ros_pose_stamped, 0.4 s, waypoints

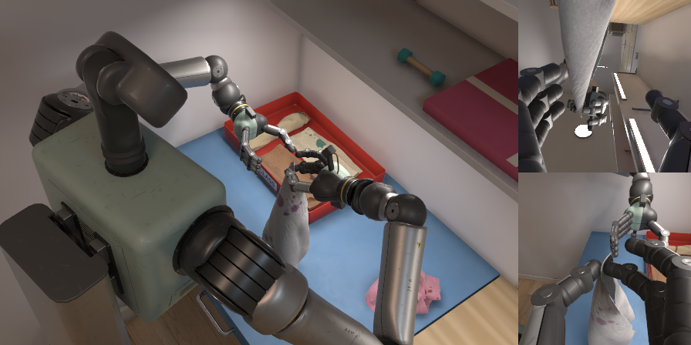R 444 -33 381, 2 95 -32, 100 -1 3, 0, tips 0 -11 146, 23 30 147, 0 5 143, -23 30 147. L 524 102 279, -22 -96 -18, 97 -23 -1, 89, tips 0 54 145, 23 -52 147, 0 -53 147, -23 -52 147. Base. Camera -284 -606 1349, 50 47 -73, 69 -73 1
right_pose: {position: {x: 0.4444, y: -0.0329, z: 0.3810}, orientation: {x: -0.573, y: -0.576, z: -0.423, w: 0.402}}
right_gripper: {position: 0.0000}
right_thumb: {thumb_x: 0.0000, thumb_y: -0.0113, thumb_z: 0.1455}
right_index: {index_x: 0.0230, index_y: 0.0296, index_z: 0.1469}
right_middle: {middle_x: 0.0000, middle_y: 0.0053, middle_z: 0.1432}
right_ring: {ring_x: -0.0230, ring_y: 0.0297, ring_z: 0.1470}
left_pose: {position: {x: 0.5238, y: 0.1020, z: 0.2794}, orientation: {x: 0.599, y: 0.479, z: -0.504, w: 0.398}}
left_gripper: {position: 0.0893}
left_thumb: {thumb_x: 0.0000, thumb_y: 0.0543, thumb_z: 0.1453}
left_index: {index_x: 0.0230, index_y: -0.0525, index_z: 0.1468}
left_middle: {middle_x: 0.0000, middle_y: -0.0527, middle_z: 0.1470}
left_ring: {ring_x: -0.0230, ring_y: -0.0523, ring_z: 0.1470}
base: {forward: 0.0000, left: 0.0000, turn_left: 0.000}

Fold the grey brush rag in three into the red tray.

right_pose: {position: {x: 0.4445, y: -0.0327, z: 0.3811}, orientation: {x: -0.572, y: -0.577, z: -0.423, w: 0.402}}
right_thumb: {thumb_x: 0.0000, thumb_y: -0.0074, thumb_z: 0.1437}
right_middle: {middle_x: 0.0000, middle_y: -0.0023, middle_z: 0.1395}
right_ring: {ring_x: -0.0230, ring_y: 0.0305, ring_z: 0.1476}
left_pose: {position: {x: 0.5234, y: 0.1016, z: 0.2792}, orientation: {x: 0.599, y: 0.479, z: -0.504, w: 0.398}}
left_gripper: {position: 0.0900}
left_thumb: {thumb_x: 0.0000, thumb_y: 0.0546, thumb_z: 0.1453}
left_index: {index_x: 0.0230, index_y: -0.0525, index_z: 0.1467}
left_middle: {middle_x: 0.0000, middle_y: -0.0525, middle_z: 0.1469}
left_ring: {ring_x: -0.0230, ring_y: -0.0527, ring_z: 0.1470}
base: {forward: 0.0000, left: -0.0001, turn_left: 0.000}
